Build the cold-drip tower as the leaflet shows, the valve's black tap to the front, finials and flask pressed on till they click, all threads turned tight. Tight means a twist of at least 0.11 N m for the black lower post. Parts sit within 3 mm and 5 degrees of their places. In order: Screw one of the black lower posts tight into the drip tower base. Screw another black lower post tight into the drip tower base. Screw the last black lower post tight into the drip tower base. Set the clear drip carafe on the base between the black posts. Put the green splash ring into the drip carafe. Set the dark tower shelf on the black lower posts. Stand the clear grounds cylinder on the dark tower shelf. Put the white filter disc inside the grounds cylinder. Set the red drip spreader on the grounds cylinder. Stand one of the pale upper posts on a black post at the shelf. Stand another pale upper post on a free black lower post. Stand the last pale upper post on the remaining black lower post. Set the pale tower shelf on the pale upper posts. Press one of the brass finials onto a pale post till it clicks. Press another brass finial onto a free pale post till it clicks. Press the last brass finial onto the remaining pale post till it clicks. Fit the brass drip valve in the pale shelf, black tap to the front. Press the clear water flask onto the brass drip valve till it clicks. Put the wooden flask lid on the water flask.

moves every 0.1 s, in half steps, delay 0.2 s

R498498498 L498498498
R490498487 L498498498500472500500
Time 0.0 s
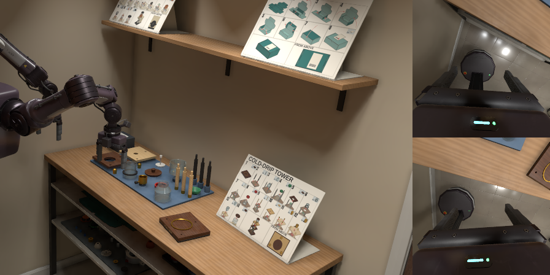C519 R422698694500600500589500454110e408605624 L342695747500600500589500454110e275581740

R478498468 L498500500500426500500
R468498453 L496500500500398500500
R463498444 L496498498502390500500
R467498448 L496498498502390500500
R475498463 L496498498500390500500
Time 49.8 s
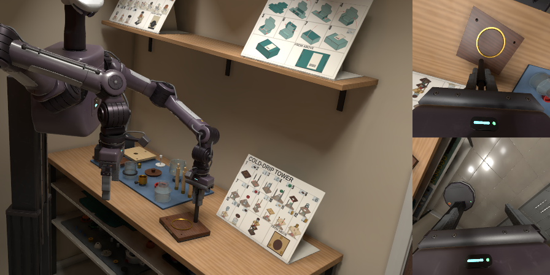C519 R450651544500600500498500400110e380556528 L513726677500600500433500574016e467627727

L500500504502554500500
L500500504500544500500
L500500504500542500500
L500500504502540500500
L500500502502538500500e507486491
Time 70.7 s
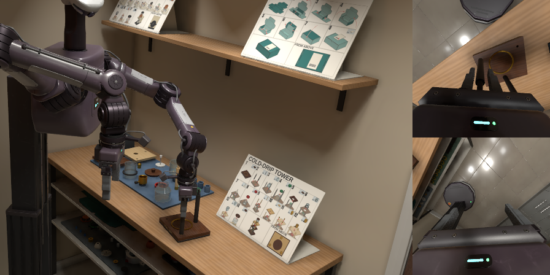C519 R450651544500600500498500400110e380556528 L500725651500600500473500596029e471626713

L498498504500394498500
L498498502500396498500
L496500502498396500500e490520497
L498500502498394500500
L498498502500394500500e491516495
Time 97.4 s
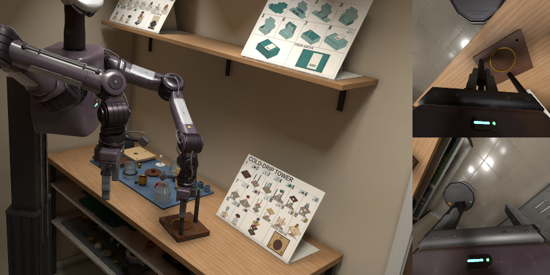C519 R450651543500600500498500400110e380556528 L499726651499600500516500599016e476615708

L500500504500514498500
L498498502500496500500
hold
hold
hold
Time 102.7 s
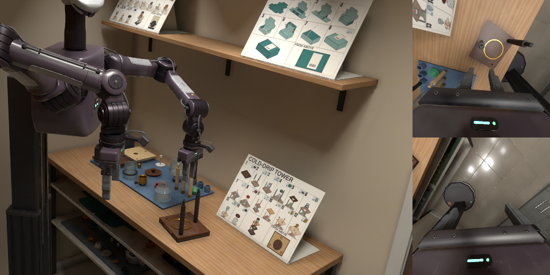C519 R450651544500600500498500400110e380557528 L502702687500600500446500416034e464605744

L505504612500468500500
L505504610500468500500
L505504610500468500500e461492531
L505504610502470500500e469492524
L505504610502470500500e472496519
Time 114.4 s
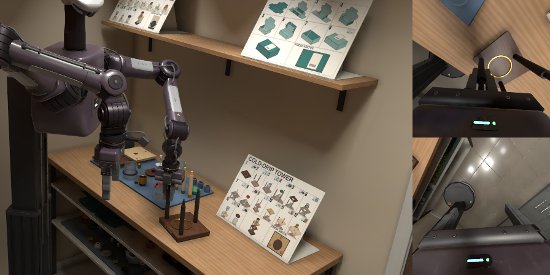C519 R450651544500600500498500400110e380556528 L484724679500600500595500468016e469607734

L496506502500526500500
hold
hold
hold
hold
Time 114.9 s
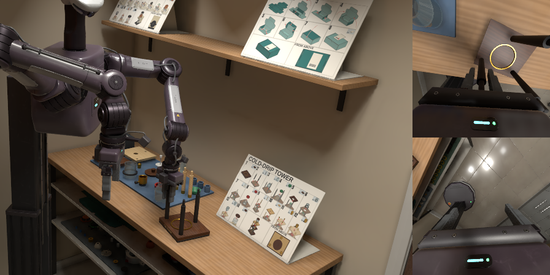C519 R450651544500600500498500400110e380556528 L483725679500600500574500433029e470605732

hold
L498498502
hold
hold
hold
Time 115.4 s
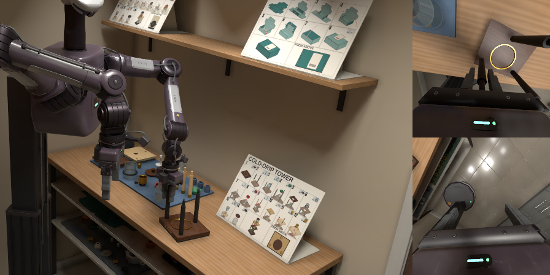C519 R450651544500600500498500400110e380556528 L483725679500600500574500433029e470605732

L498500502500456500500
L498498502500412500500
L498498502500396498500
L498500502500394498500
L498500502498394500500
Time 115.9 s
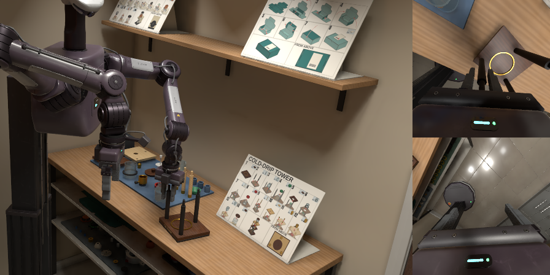C519 R450651544500600500498500400110e380556528 L483725679500600500598500479029e468609735

L498500502498394500500
L498500502500394500500
L498500500500394500500
L498498500500394500500
L498498502500396500500e491518505
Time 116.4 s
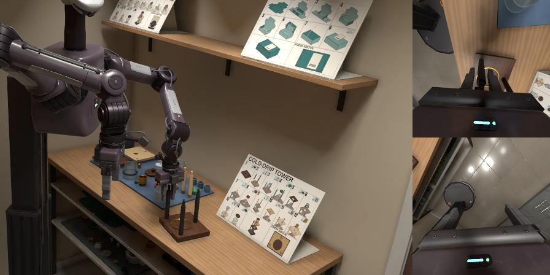C519 R450651544500600500498500400110e380556528 L483725679500600500570500572029e464617739

L498500502500396500500
L498500502500394500500
L498500502500394500500
L498498502500394498500
L498498500500394498500
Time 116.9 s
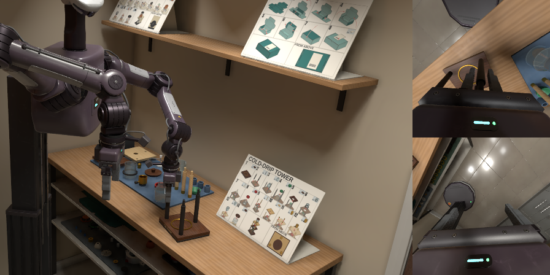C519 R450651544500600500498500400110e380556528 L483725679500600500477500597029e460623741

L498500500500394500500e492516501
L498500502500394500500
L498500502500394500500
L498500502500394500500
L498498502500394500500
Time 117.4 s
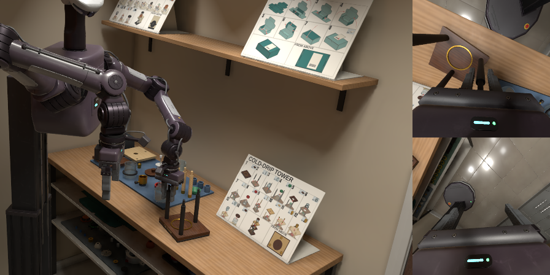C519 R450651544500600500498500400110e380556528 L483725679500600500405500532029e457628742

L498498500498396500500
L498500500498394500500e492514499
L498500502500394500500
L498498502500394500500
L496500500500396500500
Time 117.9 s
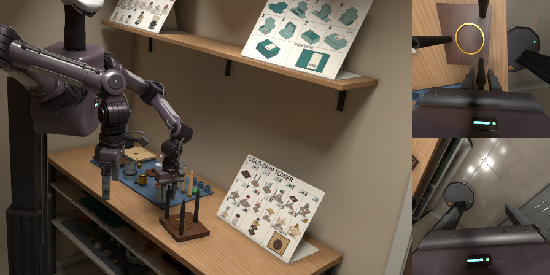C519 R450651544500600500498500400110e380556528 L483725679500600500422500437029e454633743

L498500502500396500500e500502498
L498498502500394498500
L500498502500400498471e498506498
L498500500500436500500
L498500500500476500500
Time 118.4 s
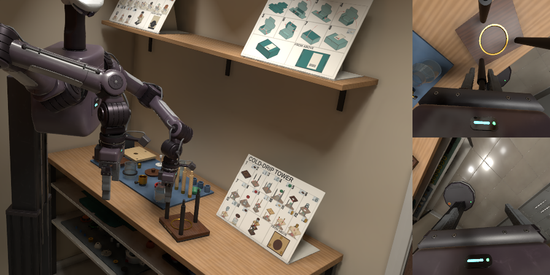C519 R450651544500600500498500400110e380556528 L483725679500600500509500400029e452636743

hold
hold
L498498502500500500500
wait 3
L498498502500544500500
L498498502500588500500
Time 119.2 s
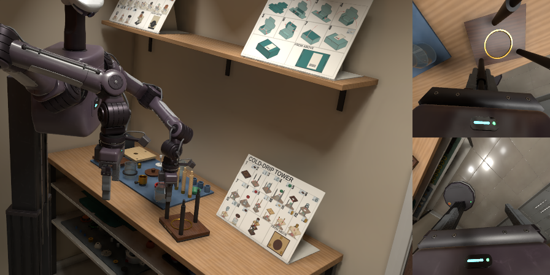C519 R450651544500600500498500400110e380557528 L483725679500600500520500402016e452636742

L498498502500604500500
L498498502500606500500e516478498
L496498502500606500500
L496500502502606500500
L496500502502606500500
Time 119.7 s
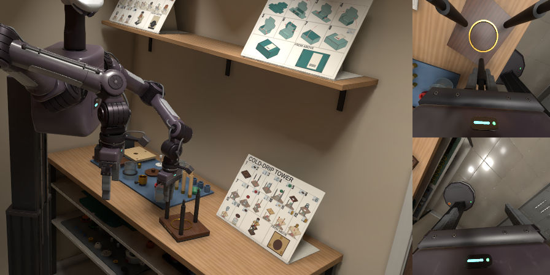C519 R450651544500600500498500400110e380556528 L483725679500600500441500419016e454633743

L496500502502606500500
L496500502502606500500e517478494
L496500502502606500500
L496500502502606500500
L496500502502606500500
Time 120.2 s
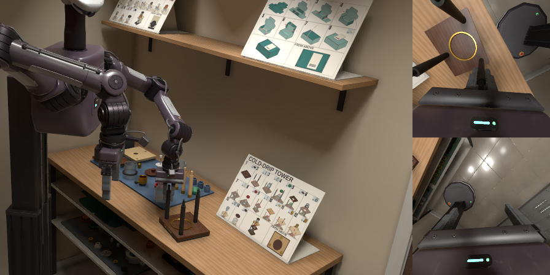C519 R450651544500600500498500400110e380556528 L483725679500600499401500517016e458626742

L496500502502606500500
L496500502502606498500e519476490
L496500502502606498500
L496500502502606498500
L496500502502606498500
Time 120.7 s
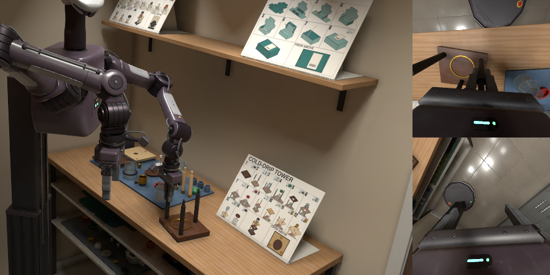C519 R450651544500600500498500400110e380556528 L484725679499600500461500592016e462620741

L496500502502606498500
L496500502500606498500e516474486
L494500503500606498500
L494500503500606498500
L494500503500606498500
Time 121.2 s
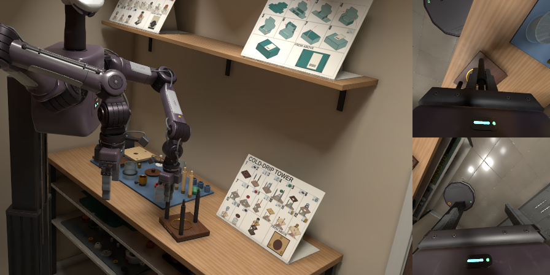C519 R450651543500600500498500400110e380556528 L484725679499600500557500582016e466614738

L494500503500606498500
L496500502500606498500
L496500502500606498500
L496500502500606500500e507488491
L496500502498606500500
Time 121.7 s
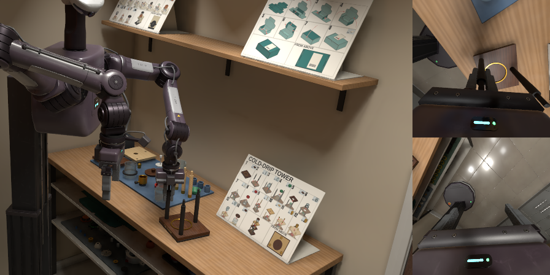C519 R450651544500600500498500400110e380556528 L484725679500600501600500495016e469608734

L496500502498600500512
L496500502500564500500
L496500502500524500500
L496500502498506500500
hold
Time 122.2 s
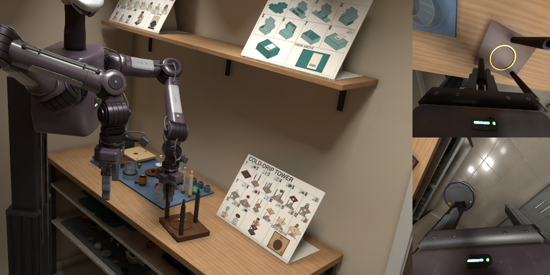C519 R450651543500600500498500400110e380556528 L483725679500600501574500433021e471604732

hold
hold
hold
hold
hold
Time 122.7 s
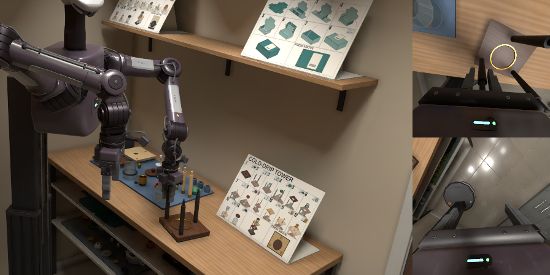C519 R450651544500600500498500400110e380556528 L483725679500600500573500432028e471604732

hold
L498500502500454500500
L498500502500410500500
L497498504500396500500
L498498502500396500500
L498500502500394500500
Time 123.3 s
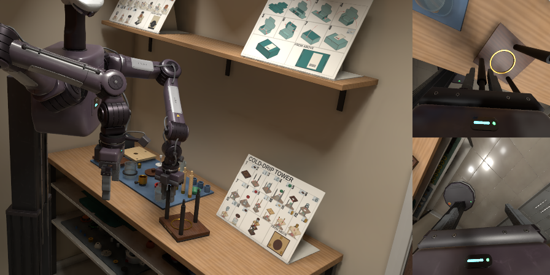C519 R450651544500600500498500400110e380556528 L483725679500600500595500469028e468609735

L498500502500394500500e489522511
L498500502500394500500
L498498502500394498500
L498498502500394498500
L498500502500394500500
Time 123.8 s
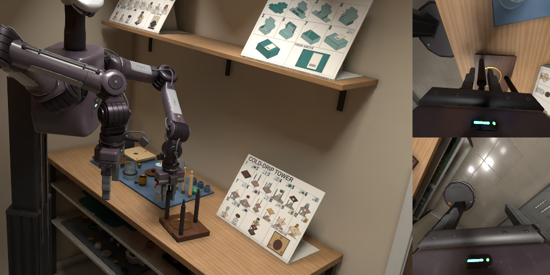C519 R450651544500600500498500400110e380557528 L483725679500600500577500564028e465616739

L498500500500394500500
L498500500500396500500
L498500502500396500500e491516505
L498498502500394498500
L498498502500394498500
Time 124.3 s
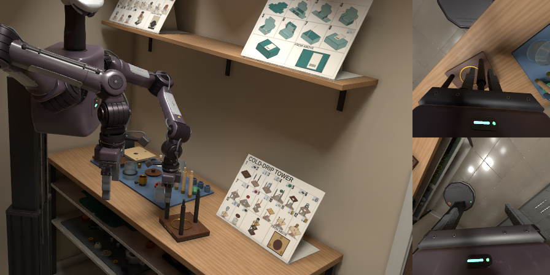C519 R450651544500600500498500400110e380557528 L483725679500600500497500600028e461621741

L498500502498394500500
L498500502498394500500
L498500502500394500500
L498498500500394500500e494514497
L498498500500394500500
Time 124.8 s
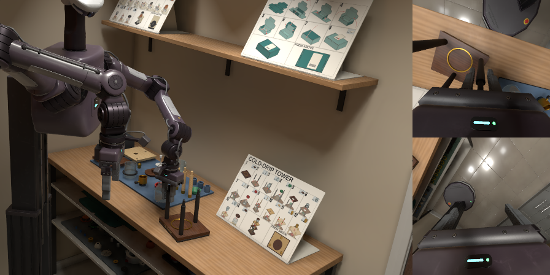C519 R450651544500600500498500400110e380557528 L483725679500600500414500551028e458627743

L498500500500394500500
L498500500500396500500
L498498502500394500500
L498498502500394500500
L498500502500394500500e490514499
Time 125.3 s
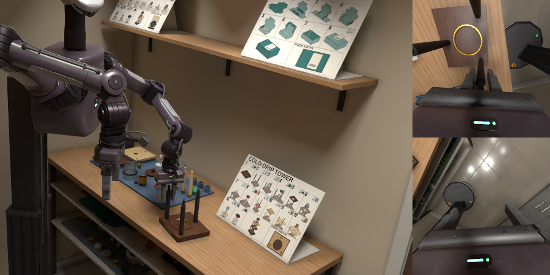C519 R450651544500600500498500400110e380556528 L483725679500600500416500446028e454633742

L498500502500394498500
L498500502500394498500
L498500502498402500471
L498498502498438500500
L498498502500476500500
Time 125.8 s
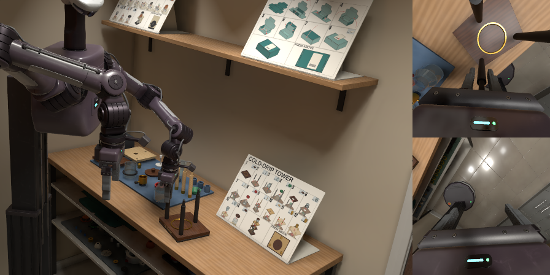C519 R450651544500600500498500400110e380556528 L483725679500600500501500400028e450638742

hold
hold
hold
hold
hold
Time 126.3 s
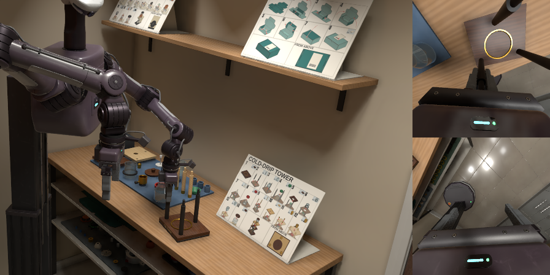C519 R450651544500600500498500400110e380556528 L483725679500600500519500402016e450638742

hold
L498500502500544500500
L498500502500588500500e516482500
L498500502502604500500
L498500502500606500500
L496500502500606500500
L496500502502606500500
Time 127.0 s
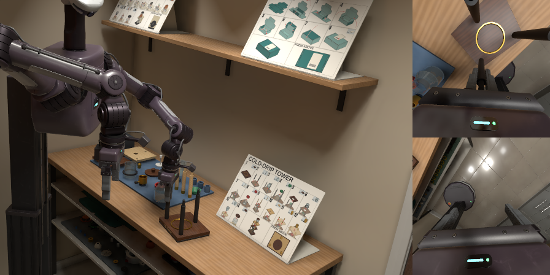C519 R450651544500600500498500400110e380556528 L483725679500600500468500405016e452635742

L498500502500606500500e516478498
L496500502500606500500
L496500502502606498500
L496500502500606500500
L496500502500606500500
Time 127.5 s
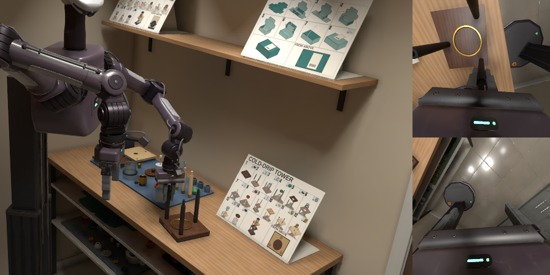C519 R450651544500600500498500400110e380556528 L483725679500600500401500487016e456629743

L496500502502606498500e517478494
L496500502500606500500
L496500502500606500500
L496500502500606498500
L496500502500606500500
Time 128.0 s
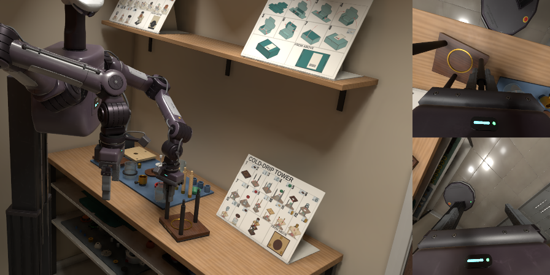C519 R450651544500600500498500400110e380556528 L483725679500600500436500577016e460624742

L496500502500606500500e517476490
L496500502500606498500
L496500502500606500500
L496500502500606500500
L496502502500606500500
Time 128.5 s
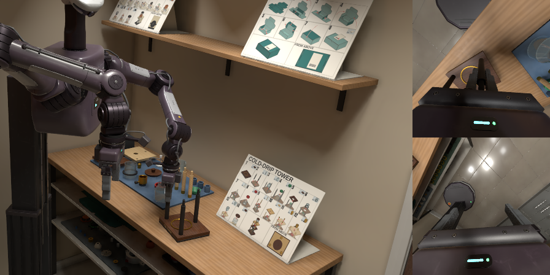C519 R450651544500600500498500400110e380556528 L484725679500600500531500595016e463618740

L496502502500606500500e518474484
L496502502500606500500
L496502502500606500500
L496502502500606500500
L496502502500606500500
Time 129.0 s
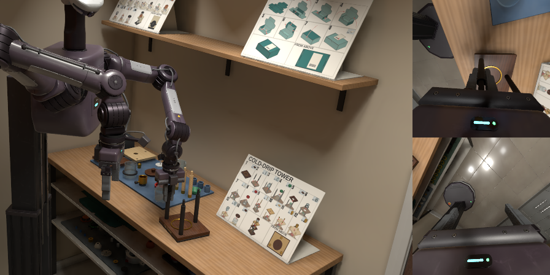C519 R450651544500600500498500400110e380556528 L484725679500600500597500525016e467611736

L496502502500606500500
L496502502500598500513e515472478
L496502502500562500500
L496502502500526500500
hold
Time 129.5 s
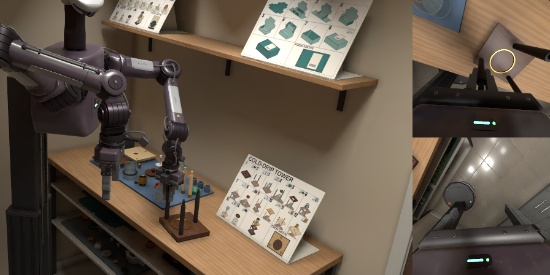C519 R450651544500600500498500400110e380556528 L484725679500600500577500437016e471604732

hold
hold
hold
hold
L498498500
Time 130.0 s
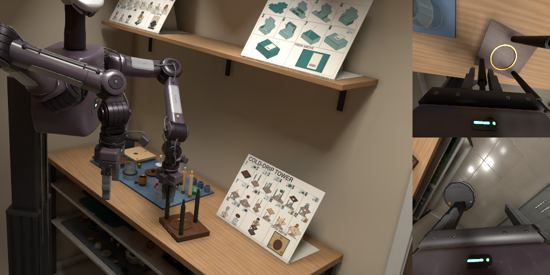C519 R450651544500600500498500400110e380556528 L483726679500600500573500432029e471604732

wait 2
L498500502500456500500
L498500502500410500500
L498500502500394500500
L498498502500394498500
L498498502500394498500
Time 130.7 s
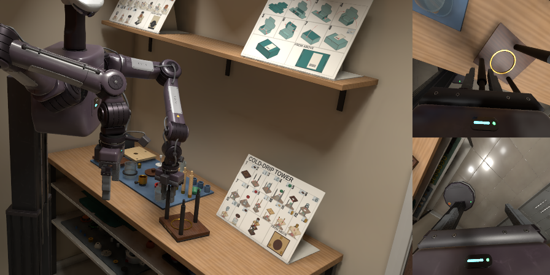C519 R450651544500600500498500400110e380556528 L483726679500600500592500460029e469607734

L498500502500394500500
L498500502498396500500e489520509
L498500502498396500500
L498498502500394500500
L496500502500394500500
